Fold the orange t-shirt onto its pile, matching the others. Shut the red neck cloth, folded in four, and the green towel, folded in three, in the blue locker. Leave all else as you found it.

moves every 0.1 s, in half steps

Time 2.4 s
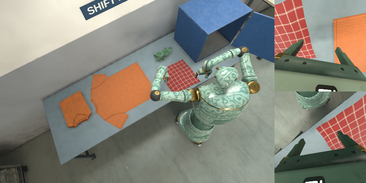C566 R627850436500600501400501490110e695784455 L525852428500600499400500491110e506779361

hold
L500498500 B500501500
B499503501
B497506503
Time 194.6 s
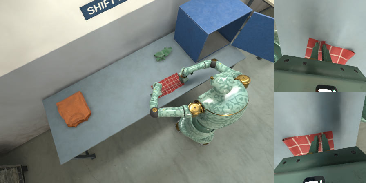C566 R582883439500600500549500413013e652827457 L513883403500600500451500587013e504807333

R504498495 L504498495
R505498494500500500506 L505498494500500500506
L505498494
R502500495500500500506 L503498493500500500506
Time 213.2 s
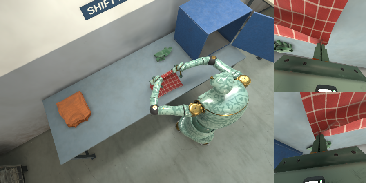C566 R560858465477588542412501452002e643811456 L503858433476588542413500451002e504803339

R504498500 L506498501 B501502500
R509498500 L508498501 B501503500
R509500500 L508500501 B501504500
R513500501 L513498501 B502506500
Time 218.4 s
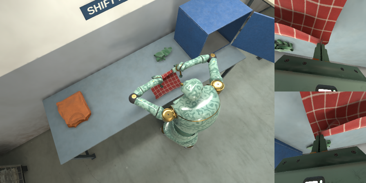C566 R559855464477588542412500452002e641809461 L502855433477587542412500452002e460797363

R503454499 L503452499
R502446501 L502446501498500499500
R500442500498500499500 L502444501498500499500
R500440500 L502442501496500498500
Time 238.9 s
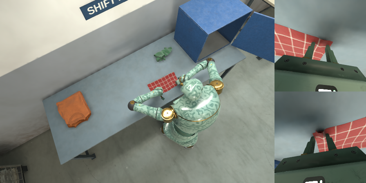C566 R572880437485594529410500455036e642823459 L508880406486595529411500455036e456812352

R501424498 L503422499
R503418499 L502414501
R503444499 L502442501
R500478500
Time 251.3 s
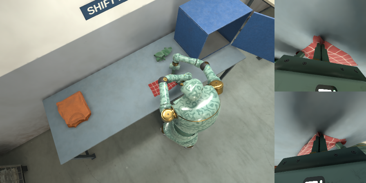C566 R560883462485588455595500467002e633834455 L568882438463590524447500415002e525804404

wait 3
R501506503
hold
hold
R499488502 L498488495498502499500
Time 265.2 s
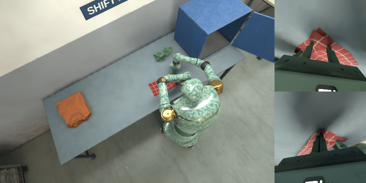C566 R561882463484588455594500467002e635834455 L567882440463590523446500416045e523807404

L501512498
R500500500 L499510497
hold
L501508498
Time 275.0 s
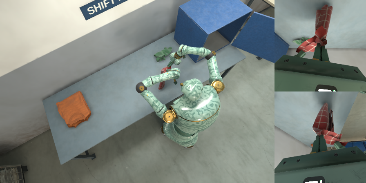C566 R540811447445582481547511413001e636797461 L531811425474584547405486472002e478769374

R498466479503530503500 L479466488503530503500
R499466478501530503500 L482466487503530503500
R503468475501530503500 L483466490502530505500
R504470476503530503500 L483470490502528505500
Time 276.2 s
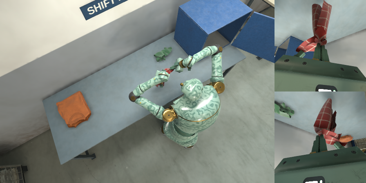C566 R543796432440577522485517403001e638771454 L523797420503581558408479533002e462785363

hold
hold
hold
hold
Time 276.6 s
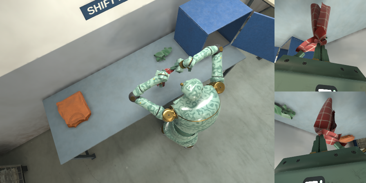C566 R544796432441577524483517403001e638769454 L523796420503581558409479535002e462785363

hold
hold
hold
hold
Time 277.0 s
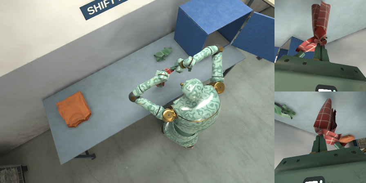C566 R544796432441577524483517403001e638769454 L523796420503581558409479535002e462785363

hold
hold
hold
hold
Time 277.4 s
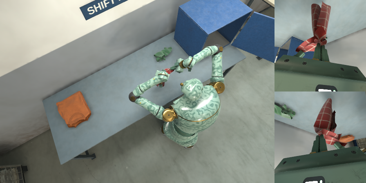C566 R544796432441577524483517403001e638769454 L523796420503581558409479535002e462785363

hold
hold
hold
hold
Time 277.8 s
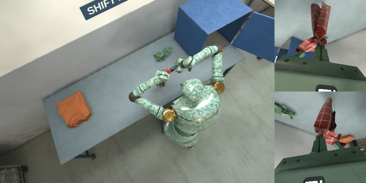C566 R544796432441577524483517403001e638769454 L523796420503581558409479535002e462785363

hold
hold
hold
hold
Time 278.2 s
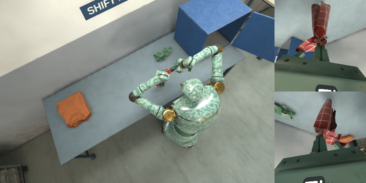C566 R544796432441577524483517403001e638769454 L523796420503581558409479535002e462785363

hold
hold
hold
hold
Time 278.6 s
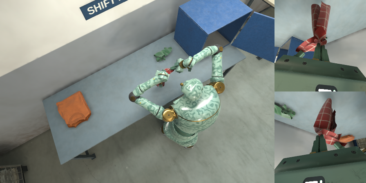C566 R544796432441577524483517403001e638769454 L523796420503581558409479535002e462785363

hold
hold
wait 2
R503500493500502500500 L503506493
R506502487498502499500 L508514488498500499500
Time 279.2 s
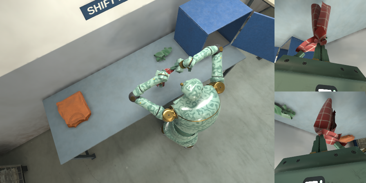C566 R544796431441577524483517403001e638769453 L523797420503581558409479535002e462785363

R510504483 L509520484496502498500
R512506479497500497500 L512524483496502498500e498514504
R512506479497500497500 L513526482496500498500
R510506478497500497500 L513524482496500498500
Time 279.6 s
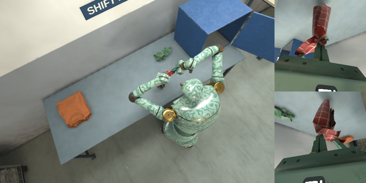C566 R546797428442578523482516403001e638768453 L526801417505582557409481536002e461788363

R509504480496500498500 L510520483496500498500
R507504484 L508516486496500498500
L505510494
hold
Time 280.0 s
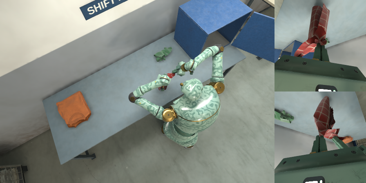C566 R547798424443579522483514403001e638767452 L527805414506583555408483536002e461788363

hold
hold
hold
hold
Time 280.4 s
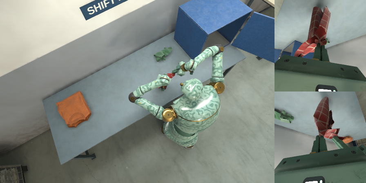C566 R547798424443579521483514403001e638767452 L528806414506583555408483536002e461788363

hold
hold
hold
hold
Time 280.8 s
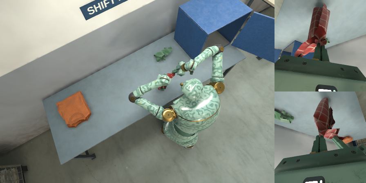C566 R547798424443579521483514403001e638767452 L528806414506583555408483536002e461788363

hold
hold
hold
hold
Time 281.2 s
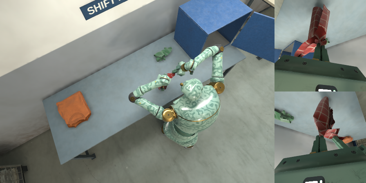C566 R547798424443579521483514403001e638767452 L528806414506583555408483536002e461788363

hold
hold
hold
hold
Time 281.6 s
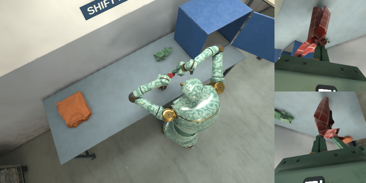C566 R547798424443579521483514403001e638767452 L528806414506583555408483536002e461788363

hold
hold
hold
R497498507 L495498506
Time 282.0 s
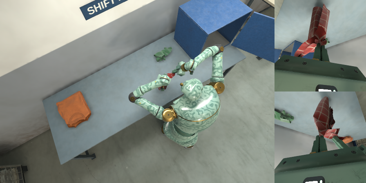C566 R547798424443579521483514403001e638767452 L528806414506583555408483536002e461788363

R492498518 L488496517
R483496534 L481494533
R475496546 L473492545
R469496554 L469492554e503530517
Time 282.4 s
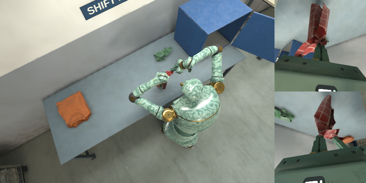C566 R544798431443579521483514402001e637770454 L524805421506584554408483536002e461791364

R468496556500498500500 L466492555
R467494558 L466494557
R467496559 L467494558
R467496559 L467494558
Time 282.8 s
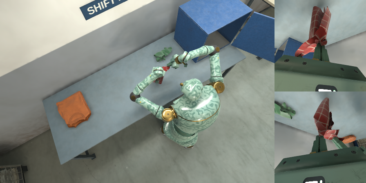C566 R537797442443580520484513402001e633775456 L517804431506584554408483536002e463796368

R467496559 L465496559503500499500
R467498559 L465496559e515524524
R467498559 L465496559e517522525
R466498561 L467496559e521516527
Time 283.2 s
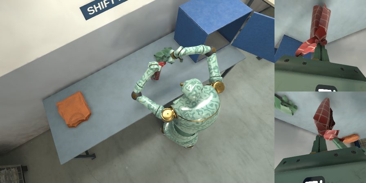C566 R529798456444580520484513402001e627778457 L509803446507584554408484536002e466800373

R466496561 L466498561e523514528
R463498567 L461498566e525512531
R458500573 L458500573e532510536
R456502577 L456502577
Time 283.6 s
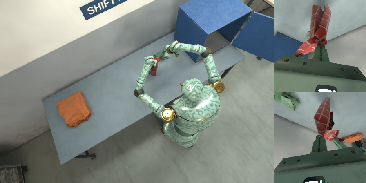C566 R521798471444580520484513402001e619781456 L501803460507584554408484537002e472802380

R458500573 L458502573
R465502563 L463502562
R471504550 L471504549
R483512528500502500500 L484508526500498500500
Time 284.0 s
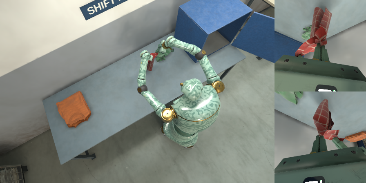C566 R514799483444580519484513402001e608783454 L493804473507584554408484537002e479801386

R498520504497502497500 L497516501497500497500
R514536478494500495500 L513534477494500495500
R524554461490500493500 L522550462490500493500
R527558455490502493500 L525554454490502493500
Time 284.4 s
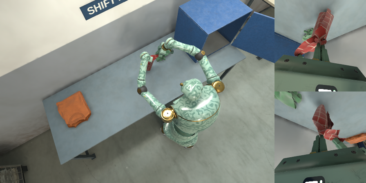C566 R514805482446582517484510402001e610787455 L494810472508585551408487537002e477806384

R528554453490502493500 L525550454492502494500
R526548452492502494500 L523546453492502494500
R528546453494502495500 L525542454493504497500
R529546451495502496500 L524542456493504497500
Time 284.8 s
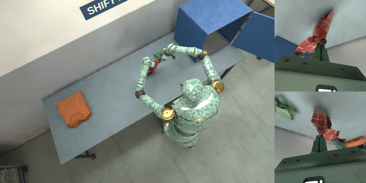C566 R520818472450585513482505402001e617792458 L499822461513588546408493539002e472814379

R529544450494504495500 L525540454494504495500e487534476
R529544451494504495500 L525540454495504496500
R529542450494504495500 L524540452495504498500
R528544449494502495500 L526540452495504498500
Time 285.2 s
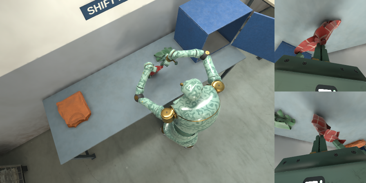C566 R525827463452587512480502402001e623795460 L504830453516589543409497541002e469821373

R529542451495502496500 L525538454495504498500
R529544451497504497500 L525540454496504498500
R529542451 L525540454498504499500
R527542451498502499500 L523540453498504499500
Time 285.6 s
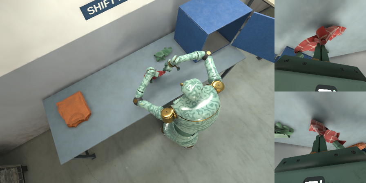C566 R531836453454588511477500403001e627798461 L509839443519590541410499543002e466826366

R528542453500504500500 L523538453498504499500
R528542453500504500500 L524538456499504502500e497532472
R529542451 L524540456499504502500
R528540453498502499500 L525538454498504499500
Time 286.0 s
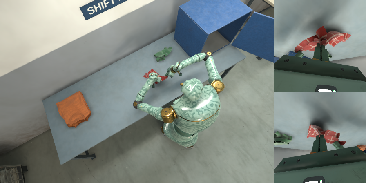C566 R536845443454588512475500403001e630801461 L515847434520590540411499546002e465833360

R528540453499504497500 L525538454498504499500
R525538454501504498500 L522536457500504500500
R523534458 L520532461
R519526467500502500500 L516524470499502502500
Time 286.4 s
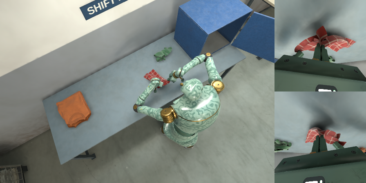C566 R542855432454588513473500404001e630805461 L520856424522589539412500548002e464838354

R514518478 L511516481499502502500
R507508490 L505508489
hold
hold
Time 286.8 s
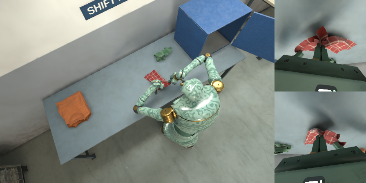C566 R544857429454588513472500404001e630806461 L522859421521590539413500549002e464839352

hold
hold
R501502494 L498502495
R500508489 L499508488
R498516479 L496514479
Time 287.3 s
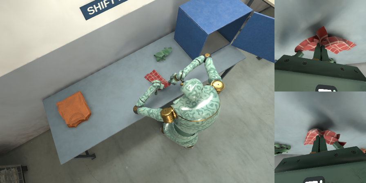C566 R544858428454588514472500404001e629807461 L522860420521590539413500549002e464840351

R499520473 L498518471e498516471
R498522466499502497500 L496520465
R500522461 L498522462497500501500
R502522457 L499520458
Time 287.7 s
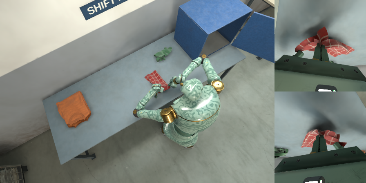C566 R543863421455588514471500404001e624810460 L521864412521590538413500549002e463843344

R502522457 L500518456
R504520458 L502516457
R505520460 L500518461
R504528477 L499526478
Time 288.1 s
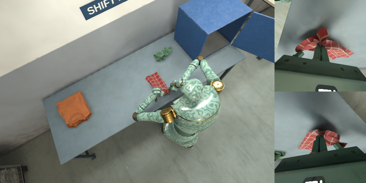C566 R543868412455588514471500404001e617813459 L521868404522590538413500549002e462844335

R501536494 L498534495
R498538505 L496538505
R499536508 L494536508e516526485
R499526508 L496526509
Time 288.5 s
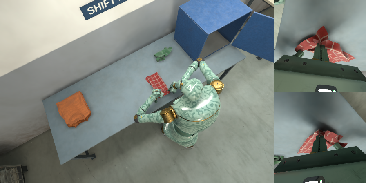C566 R543876413455588514471500404001e617819458 L521876405522590538413501549002e464848331

R499518508 L497518507
L498508504
R502502501
hold
hold
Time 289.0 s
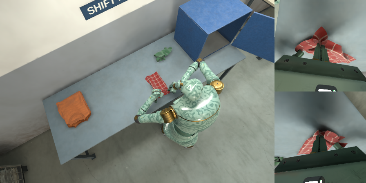C566 R543878414455588514471500404001e618821457 L521878405522590538413500549002e466850330

hold
R505500494500500500500 L502500495
R508500486 L506502487502500501500
R508504486 L506504487
R504508491500500500500 L502508490
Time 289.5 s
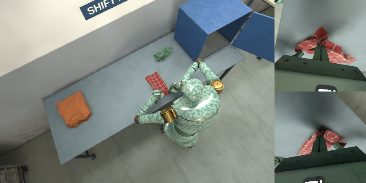C566 R543878412455588513471500404001e618822457 L521878404522590539413500549002e466850329

R502514495 L501516494499500502500
R503520497 L500520496
L500512500
R502504501 L500504500
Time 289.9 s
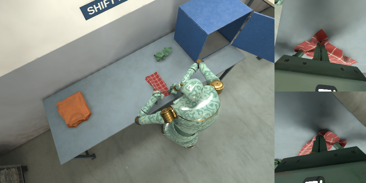C566 R544881411455588513471500404001e618824456 L522882403521590539413499549002e467851327

hold
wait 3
R500502500 L498502499
R500504500
R503504499 L498502499
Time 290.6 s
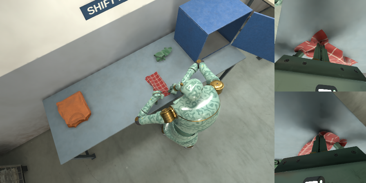C566 R544882411455588513471500404001e618825456 L522882403521590539413499549002e467851327

R503502499 L500502500
R503504499 L500504500
hold
hold
